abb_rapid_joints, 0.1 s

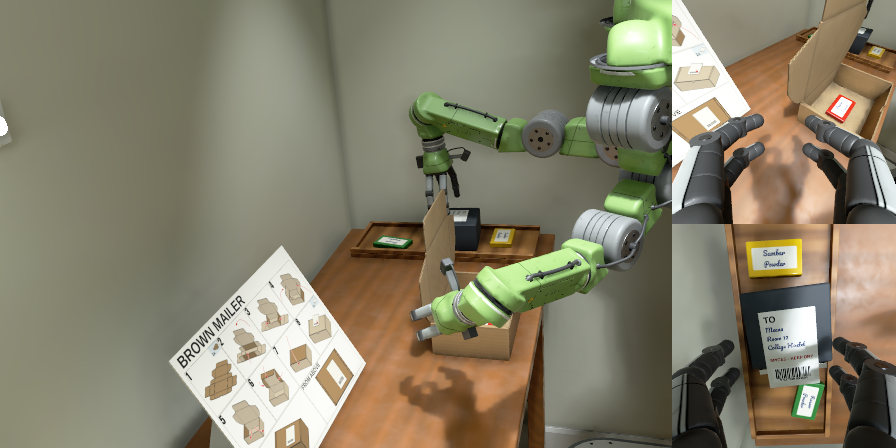R joints 11 5 75 25 58 -147 -41, 535 -290 900, -12 0 -99, 0 100 0, 110, tips 18 -64 147, 18 62 147, -18 63 147, -18 -63 147. L joints 60 -33 88 46 116 -147 57, 402 360 930, 52 -63 -57, -77 -64 0, 45, tips 19 31 146, 18 -31 146, -18 -31 146, -18 31 147. Torso joints 676. Base. Camera 87 1532 1638, 36 -85 -38, -93 -34 -12
T_ROB_R: MoveAbsJ [10.8,5.3,75.5,24.9,58.2,-147.4,-41.5], vmax, fine, tool0;
T_ROB_R: g_MoveTo 109.9;
T_ROB_R: Set_thumb [18.4,-63.5,146.7];
T_ROB_R: Set_index [18.4,62.4,146.7];
T_ROB_R: Set_middle [-18.4,62.6,146.7];
T_ROB_R: Set_ring [-18.4,-62.6,147.0];
T_ROB_L: MoveAbsJ [59.8,-33.4,88.3,45.5,115.9,-147.2,57.0], vmax, fine, tool0;
T_ROB_L: g_MoveTo 45.0;
T_ROB_L: Set_thumb [18.6,30.5,146.2];
T_ROB_L: Set_index [18.4,-30.5,146.4];
T_ROB_L: Set_middle [-18.4,-30.7,146.3];
T_ROB_L: Set_ring [-18.4,30.7,146.5];
Set_torso [676.1];
Set_base [0.0,0.0,0.0];

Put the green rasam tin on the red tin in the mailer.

T_ROB_R: MoveAbsJ [10.8,5.1,75.6,25.0,58.2,-147.4,-41.5], vmax, fine, tool0;
T_ROB_R: g_MoveTo 110.4;
T_ROB_R: Set_thumb [18.4,-63.9,146.6];
T_ROB_R: Set_index [18.4,62.7,146.6];
T_ROB_R: Set_middle [-18.4,62.9,146.6];
T_ROB_R: Set_ring [-18.4,-62.7,146.9];
T_ROB_L: MoveAbsJ [59.8,-33.5,88.4,45.6,116.0,-147.3,57.0], vmax, fine, tool0;
T_ROB_L: g_MoveTo 45.4;
T_ROB_L: Set_thumb [18.5,30.6,146.2];
T_ROB_L: Set_index [18.4,-30.0,146.5];
T_ROB_L: Set_middle [-18.4,-31.4,146.3];
T_ROB_L: Set_ring [-18.4,30.6,146.4];
